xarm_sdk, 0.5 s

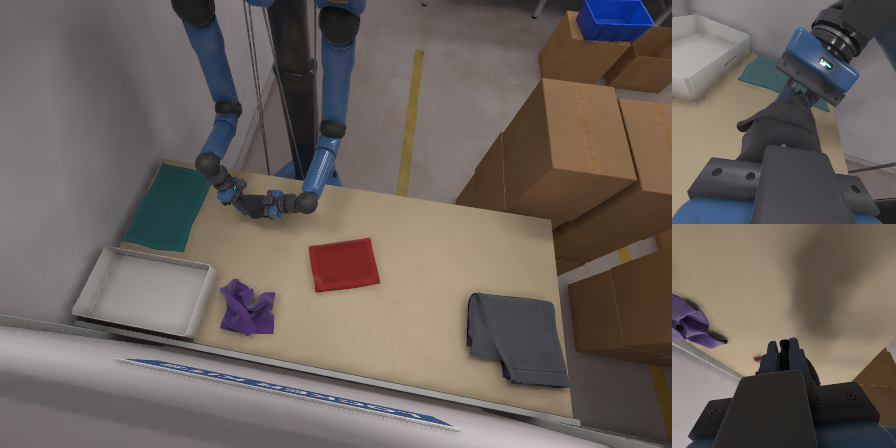R 482 -56 128, 22 43 -87, -97 5 -22, 17. L 476 -30 156, 4 -94 -34, -99 -9 13, 12. Base. Camera 955 367 1186, -41 -7 -91, -18 98 0
right.set_servo_cartesian([481.7, -55.6, 128.1, -165.7, 25.6, -86.4])
right.set_gripper_position(154)
left.set_servo_cartesian([476.2, -30.3, 156.3, 159.6, -68.4, -66.0])
left.set_gripper_position(111)
base.move(0.0, 0.0, 0.0)

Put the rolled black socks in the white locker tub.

right.set_servo_cartesian([481.5, -54.4, 128.5, -165.5, 25.7, -86.1])
right.set_gripper_position(104)
left.set_servo_cartesian([476.1, -30.0, 156.6, 159.4, -68.5, -65.8])
left.set_gripper_position(130)
base.move(0.1, 0.1, 0.0)
